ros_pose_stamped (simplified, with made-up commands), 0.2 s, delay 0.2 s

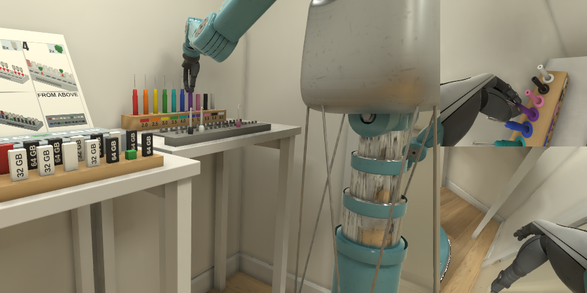R 151 -290 570, 1 0 -100, 100 1 1, 96, tips 15 -12 123, 21 106 124, 4 106 125. L 645 137 926, 3 -1 -100, -96 27 -3, 4, tips 16 -39 124, 24 -57 125, 6 -58 125. Base. Camera -417 802 962, 78 -59 -19, -60 -80 2
right_pose: {position: {x: 0.1507, y: -0.2899, z: 0.5702}, orientation: {x: 0.704, y: 0.710, z: 0.002, w: 0.003}}
right_gripper: {position: 0.0960}
right_thumb: {thumb_x: 0.0150, thumb_y: -0.0121, thumb_z: 0.1231}
right_index: {index_x: 0.0212, index_y: 0.1057, index_z: 0.1242}
right_middle: {middle_x: 0.0040, middle_y: 0.1063, middle_z: 0.1253}
left_pose: {position: {x: 0.6448, y: 0.1368, z: 0.9262}, orientation: {x: -0.604, y: 0.797, z: -0.011, w: 0.011}}
left_gripper: {position: 0.0038}
left_thumb: {thumb_x: 0.0156, thumb_y: -0.0388, thumb_z: 0.1241}
left_index: {index_x: 0.0236, index_y: -0.0569, index_z: 0.1252}
left_middle: {middle_x: 0.0062, middle_y: -0.0582, middle_z: 0.1251}
base: {forward: 0.0000, left: 0.0000, turn_left: 0.000}

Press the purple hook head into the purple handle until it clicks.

right_thumb: {thumb_x: 0.0150, thumb_y: -0.0120, thumb_z: 0.1231}
right_index: {index_x: 0.0212, index_y: 0.1056, index_z: 0.1243}
left_pose: {position: {x: 0.6448, y: 0.1366, z: 0.9414}, orientation: {x: -0.597, y: 0.802, z: -0.011, w: 0.011}}
left_gripper: {position: 0.0093}
left_thumb: {thumb_x: 0.0155, thumb_y: -0.0355, thumb_z: 0.1243}
left_index: {index_x: 0.0239, index_y: -0.0604, index_z: 0.1253}
left_middle: {middle_x: 0.0061, middle_y: -0.0616, middle_z: 0.1253}
